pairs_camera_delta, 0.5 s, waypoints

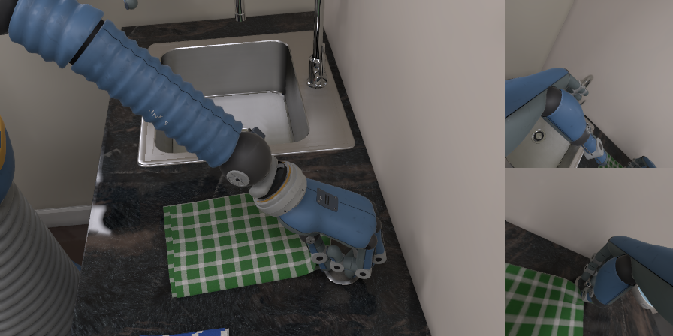R 162 170 1041, 11 73 68, 99 0 -16, 20, tips 26 49 198, 42 96 200, 11 94 200, -19 64 106. L -184 -382 1174, 70 69 -20, -67 52 -54, 154, tips 26 17 196, 37 -167 199, 7 -168 200, -22 -169 194. Camera 1789, -5 -73 -69

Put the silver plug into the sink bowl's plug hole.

R: position x=-1 y=-9 z=-7 grip=-20 thumb thumb_x=+2 thumb_y=+20 thumb_z=-5 index index_x=-2 index_y=-9 index_z=-3 middle middle_x=-1 middle_y=-6 middle_z=-3 ring ring_x=+0 ring_y=+0 ring_z=-9 | L: position x=+0 y=+0 z=+0
